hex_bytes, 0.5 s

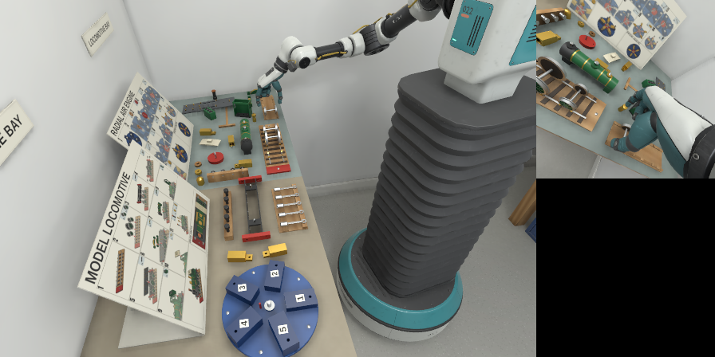R -42 610 1131, 0 100 0, -99 0 -12, 48, tips 15 4 125, 15 90 126, 6 44 74, -10 40 66, -22 39 60. Base. Camera 1553, -5 67 74, 100 8 0

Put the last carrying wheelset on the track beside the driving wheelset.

5EB7B88E080080080081B800800800800800800800800800800800800800800800800800800
